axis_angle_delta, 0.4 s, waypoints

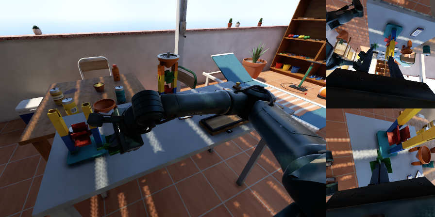R 437 -8 119, 46 43 -78, 85 4 52, 2. L 481 280 259, 1 -73 -68, 100 2 0, 44. Base. Head -23 34. Camera 111 -35 442, 76 -32 -56, -39 -92 0

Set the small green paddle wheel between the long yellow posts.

right position: 3.7 7.5 14.3; rotation: 0.02 -0.99 -0.12 8.1; gripper: 0.0
left position: 0.0 0.0 0.0; rotation: 0.95 -0.21 -0.21 0.1
base: 0.0 0.0 0.0
